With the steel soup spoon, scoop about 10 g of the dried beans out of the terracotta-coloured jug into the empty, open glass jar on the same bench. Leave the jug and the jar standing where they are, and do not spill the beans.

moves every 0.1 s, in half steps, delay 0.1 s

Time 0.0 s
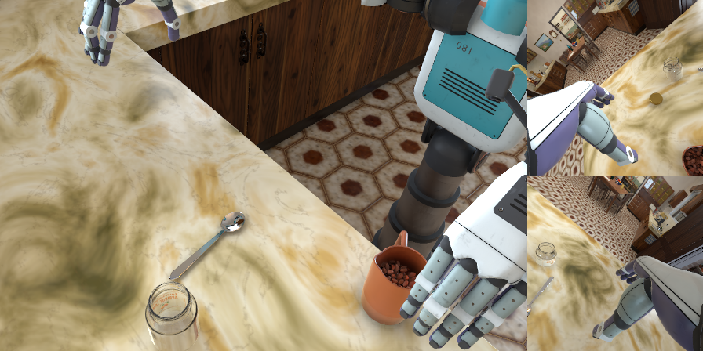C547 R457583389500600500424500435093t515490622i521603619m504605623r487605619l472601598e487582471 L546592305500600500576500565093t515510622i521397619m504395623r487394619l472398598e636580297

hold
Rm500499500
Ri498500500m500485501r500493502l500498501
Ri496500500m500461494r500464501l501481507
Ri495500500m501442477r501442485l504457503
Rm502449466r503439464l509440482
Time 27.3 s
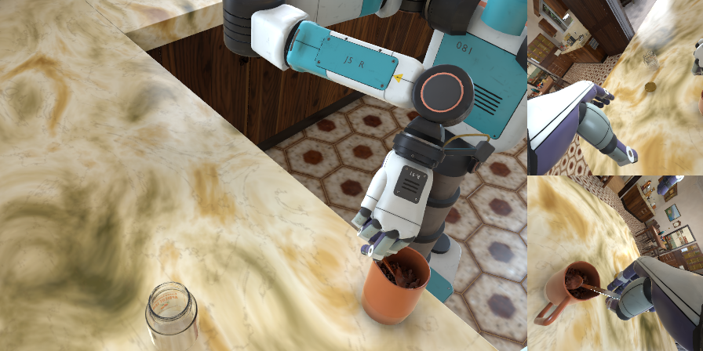C547 R543627339477597506473500404008t515536622i524561623m507558623r492529564l483531557e497584415 L561592281500600500598500519093t515510622i521397619m504395623r487394619l472398598e655584300

hold
hold
hold
hold
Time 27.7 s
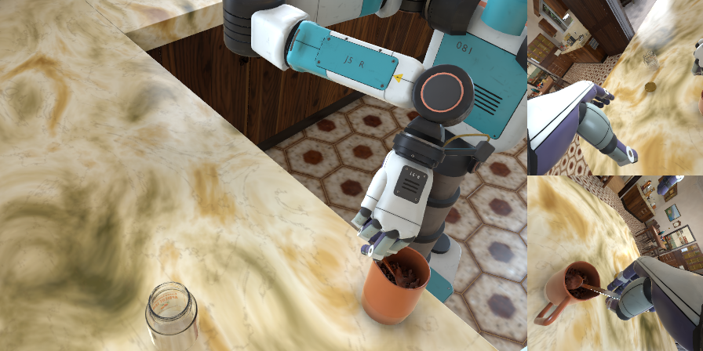C547 R543627339477597506473500404008t515536622i524561623m507558623r492529564l483531557e497584415 L561592281500600500598500519093t515510622i521397619m504395623r487394619l472398598e655584300

hold
hold
hold
hold
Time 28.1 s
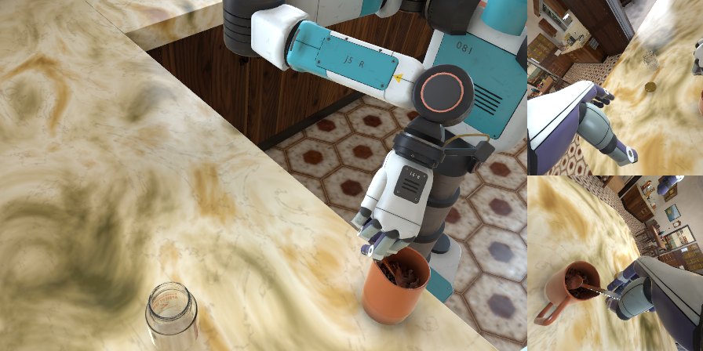C547 R543627339477597506473500404008t515536622i524561623m507558623r492529564l483531557e497584415 L561592281500600500598500519093t515510622i521397619m504395623r487394619l472398598e655584300

R502500500502502500500
R504500499504504499500
R505500497507506497500
R505500497509506498500
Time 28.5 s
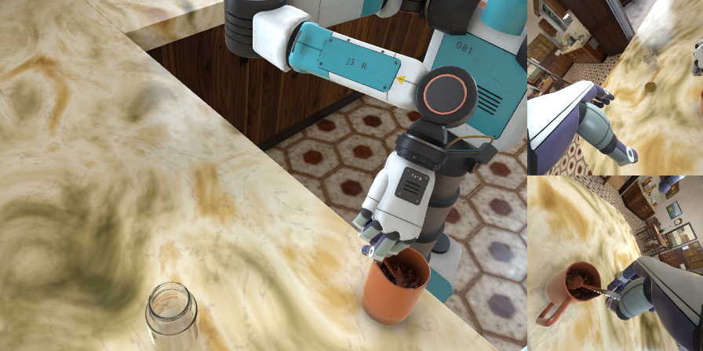C547 R543627339478597509471502404008t515536622i524561623m507558623r492529564l483531557e498583414 L561592281500600500598500519093t515510622i521397619m504395623r487394619l472398598e655583300

R507500497509506498500
R507502497509508498500
R507502497509508498500
R504500499507506495500
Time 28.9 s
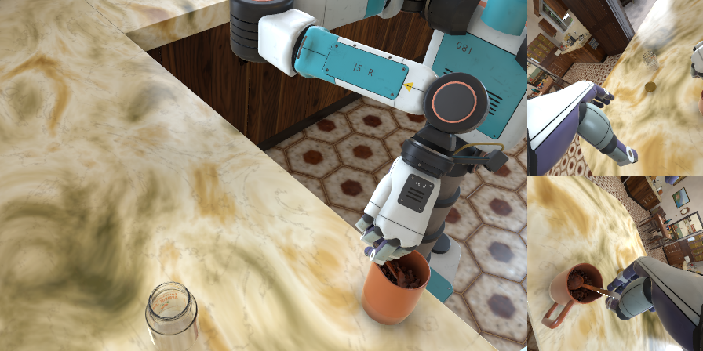C547 R544628338481597518466510407008t515536622i524561622m507557623r492529564l483531557e501583409 L561592281500600500598500519093t515510622i521397619m504395623r487394619l472398598e655583300

R496498501504504491500
R489496504499502485500
R485496505495500483500i499494498
R486494508494500480500
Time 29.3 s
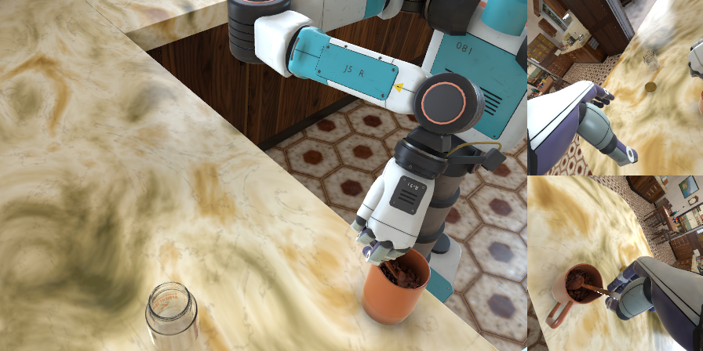C547 R543628339491598518465514407008t515536622i524561623m507557623r492529564l483531557e498585413 L561592281500600500598500519093t515510622i521397619m504395623r487394619l472398598e654584300

R485494505494500480500
R483496503496500481500t502513496m499495498
R485498503496500481500t502513495i498492498 L500500500
R487498506493500482500
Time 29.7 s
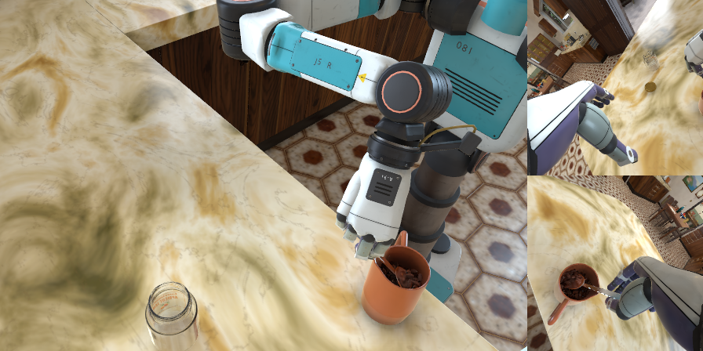C547 R540627339505599514467515407007t515536622i524561622m506556622r492529564l483531557e495589420 L561592281500600500598500519093t515510622i521397619m504395623r487394619l472398598e655584300

R487498506493500482500t502514495
R487500506494500480500
R487502506496500481500
R487504506495502483500
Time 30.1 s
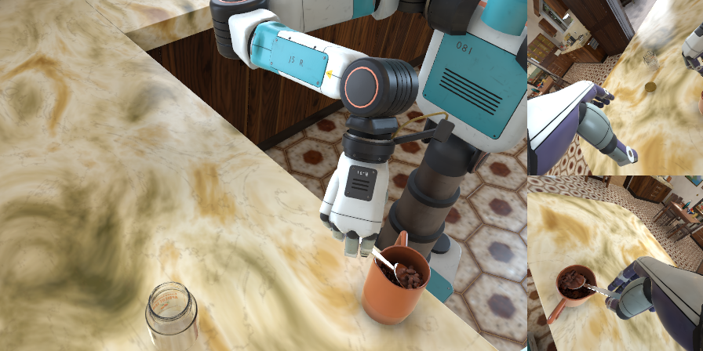C547 R537627340519598510470516406007t515537622i523561622m506556622r492529564l483531557e492594427 L561592281500600500598500519093t515510622i521397619m504395623r487394619l472398598e655584299

R487504506493502482500i499491498
R489504504493500482500
R489506504496500481500
R491506504495500483500t502515494m500495498
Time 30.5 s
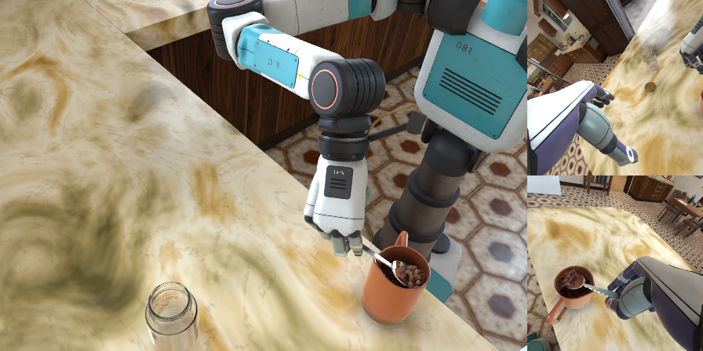C547 R535628341532594506471516406007t515536622i523560622m506556622r492529564l483531557e491598434 L561592281500600500598500519093t515510622i521397619m504395623r487394619l472398598e655584300

R493506503494500487500
R495504503496500491500t502516494
hold
R500500500500500498500t502516493
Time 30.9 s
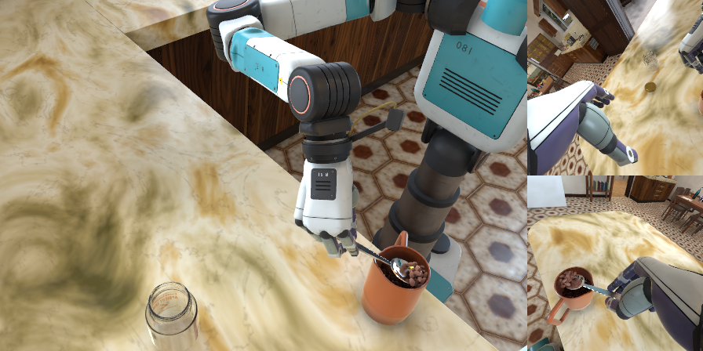C547 R534629341539592504472515405006t515536622i523560622m506556622r492529564l483531557e490601437 L561592281500600500598500519093t515510622i521397619m504395623r487394619l472398598e655584300

hold
hold
hold
hold
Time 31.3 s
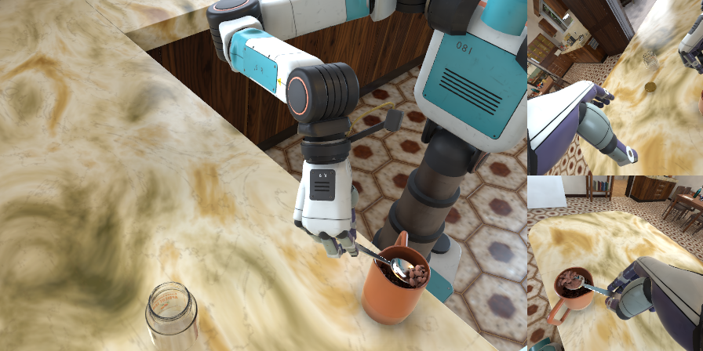C547 R534629341540592504472516405006t515536622i523560622m506556622r492529564l483531557e490601437 L561592281500600500598500519093t515510622i521397619m504395623r487394619l472398598e655584299

hold
hold
hold
hold
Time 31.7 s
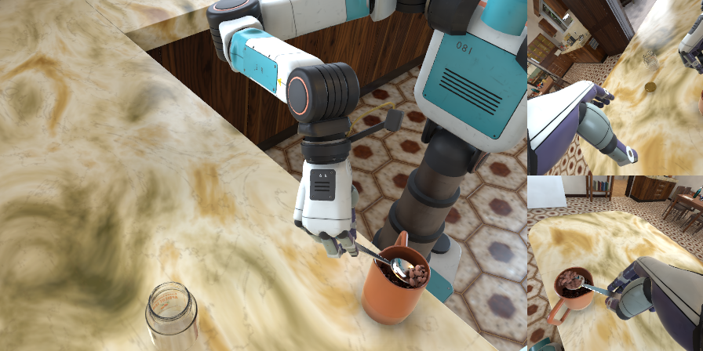C547 R534629341540592504472516405006t515536622i523560622m506556622r492529564l483531557e490601437 L561592281500600500598500519093t515510622i521397619m504395623r487394619l472398598e655584299

hold
hold
hold
R502498502
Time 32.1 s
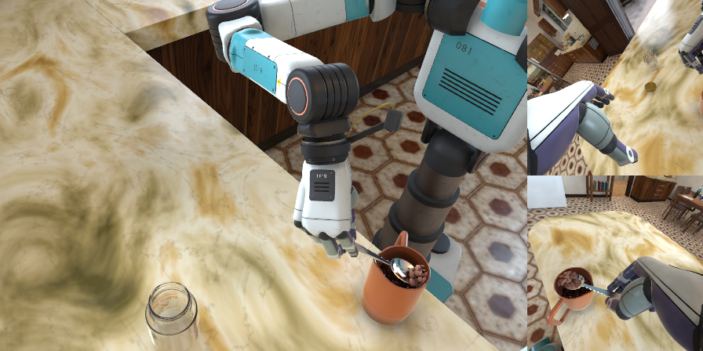C547 R534629341540592504473516405006t515536622i523560622m506556622r492529564l483531557e490601437 L561592281500600500598500519093t515510622i521397619m504395623r487394619l472398598e655584300

Re498492502
R500498500 L500500500
R498498500 L500500500
L500498502
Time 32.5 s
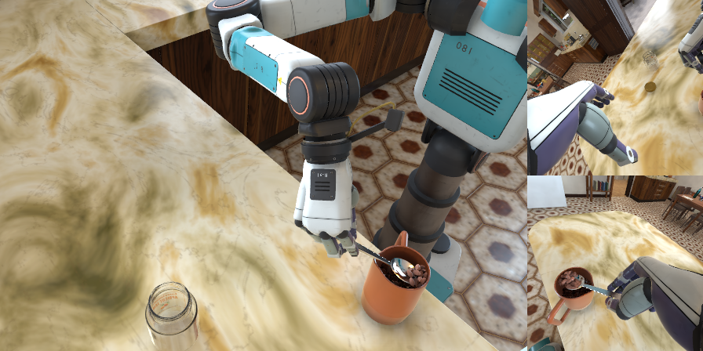C547 R534629341539592504472516405006t515536622i523560622m506556622r492529564l483531557e490600437 L561592281500600500598500519093t515510622i521397619m504395623r487394619l472398598e655584300

Le502492500
hold
L504498501
hold
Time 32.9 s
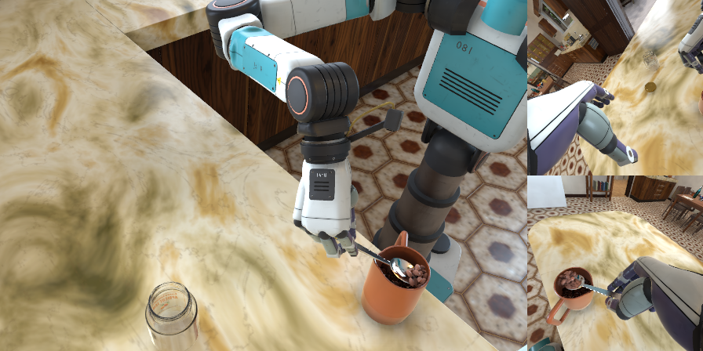C547 R534629341539592504472516405006t515536622i523560622m506556622r492529564l483531557e490600437 L561592281500600500598500519093t515510622i521397619m504395623r487394619l472398598e655583300

hold
hold
hold
Rt501516494m500496498
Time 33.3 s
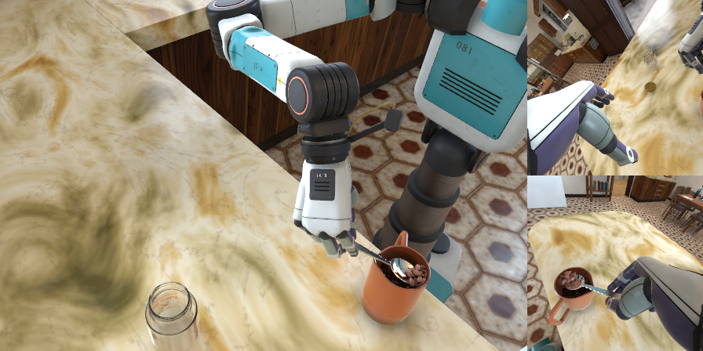C547 R534629341539592504472516405006t515536622i523560622m506556622r492529564l483531557e490600437 L561592281500600500598500519093t515510622i521397619m504395623r487394619l472398598e655583300

hold
hold
hold
hold
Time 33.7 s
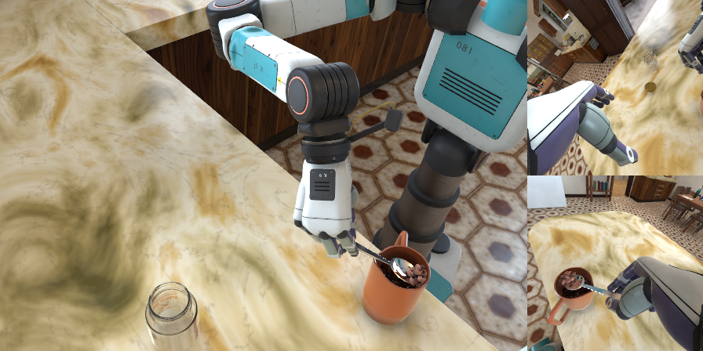C547 R534629341539592504472516405007t514536622i523560622m506556622r492529564l483531557e490600437 L561592281500600500598500519093t515510622i521397619m504395623r487394619l472398598e655583300

hold
hold
R500500502500500498500
R500500502499498496500
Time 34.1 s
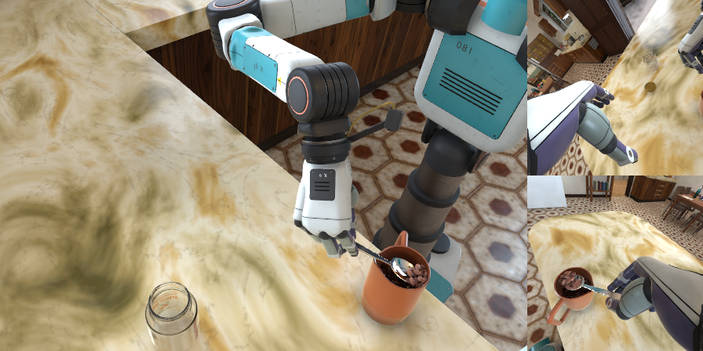C547 R534629341540592504472516405006t514536622i523560622m506556622r492529564l483531557e490600437 L561592281500600500598500519093t515510622i521397619m504395623r487394619l472398598e655583300

R498500502499498494500
R496500501500500492500
R498502500500500492500
R498502502499500494500
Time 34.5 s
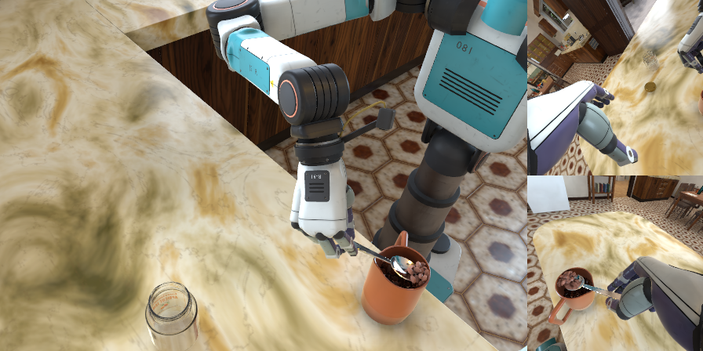C547 R534630341545589504474517405007t514536622i523560622m506556622r492529564l483531557e490602438 L561592281500600500598500519093t515510622i521397619m504395623r487394619l472398598e655583300

R498502502501498494500
R496502501502498492500
R496500501499500494500
R495500503497500495500
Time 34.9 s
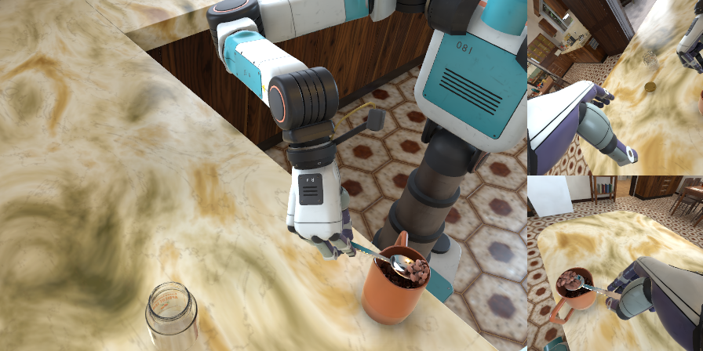C547 R533630341549587505476519405007t514536622i523560622m506556622r492529564l483531557e490603439 L561592281500600500598500519093t515510622i521397619m504395623r487394619l472398598e655583300

R493500503497500493500
R493502503499500494500
R495502503498500491500
R495504503496500489500
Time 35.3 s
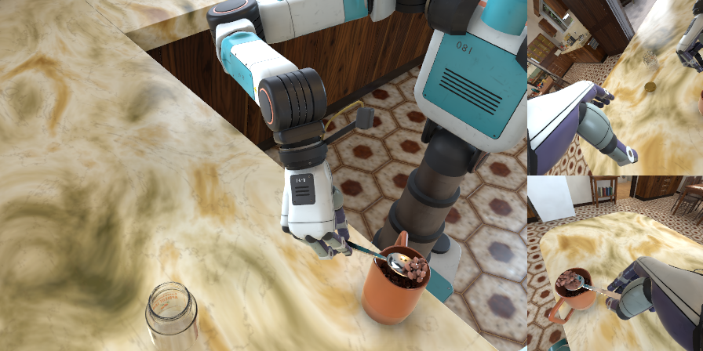C547 R532630342554584503477518404007t514536622i523560622m506556622r492529564l483531557e490605442 L561592281500600500598500519093t515510622i521397619m504395623r487394619l472398598e655583300

R493506503496500489500
R493506503496500487500
R496506501496502487500 L500498500
R496508501496500487500t503517493m500497498 L500500498
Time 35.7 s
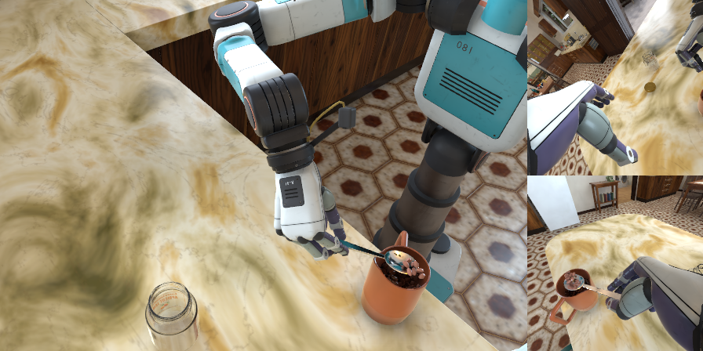C547 R531632342561579501478518404006t514536622i523560622m506556622r492529564l483531557e491609445 L561592282500600500598500519093t515510622i521397619m504395623r487394619l472398598e655583300

R496502501495500485500
R493496503495500485500
R493494505496500487500
R493492503498500491500
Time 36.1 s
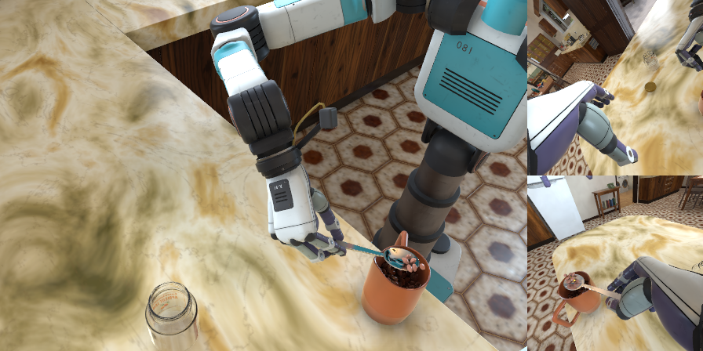C547 R530631342570572498480517404007t515536622i523560622m506556622r492529564l483531557e492612447 L561592281500600500598500519093t515510622i521397619m504395623r487394619l472398598e655583300

R498494502499500496500
R500498502
hold
hold
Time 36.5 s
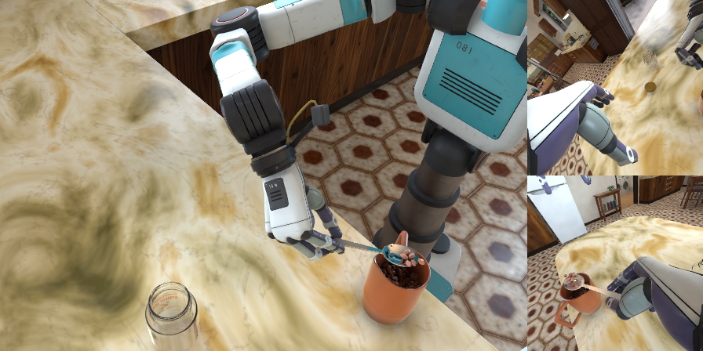C547 R529631342571570498481517403007t515536622i523560622m506556622r492529564l483531557e492612447 L561592281500600500598500519093t515510622i521397619m504395623r487394619l472398598e655583300

hold
R498498500498500498500
R494498501496502497500i499491497m500497499
R485498503496506497500
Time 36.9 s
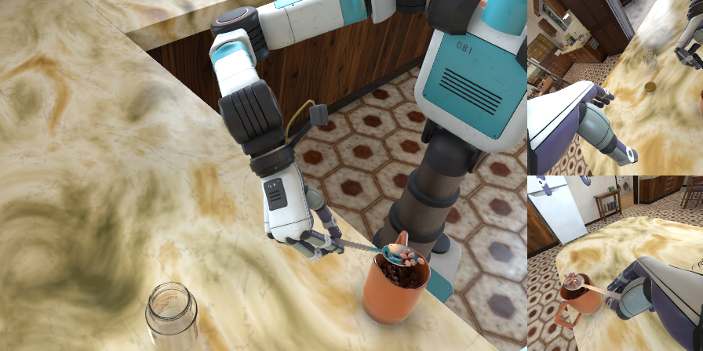C547 R528631342572569497480516403007t515536622i523560622m506556622r492529564l483531557e492613448 L561592281500600500598500519093t515510622i521397619m504395623r487394619l472398598e655583300

R477496504495508495500
R463496503493510493500
R448498504493514495500
R436498506496518497500
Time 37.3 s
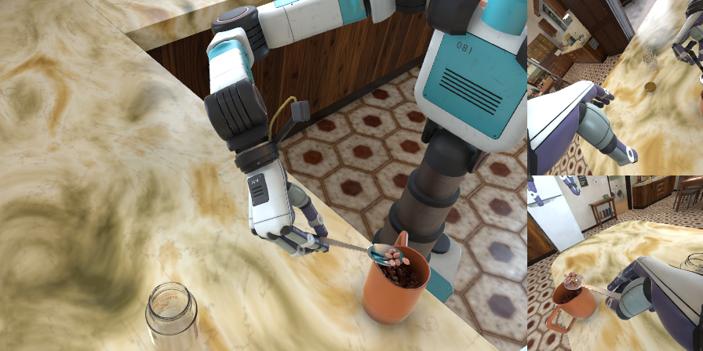C547 R522630343574566490474514404007t515536622i523560622m506556622r492529564l483531557e492614451 L561592281500600500598500519093t515510622i521397619m504395623r487394619l472398598e655583300

R426498506498520498500
R421498507500520500500
R419498507500522500500
R417498506500522500500e495486515
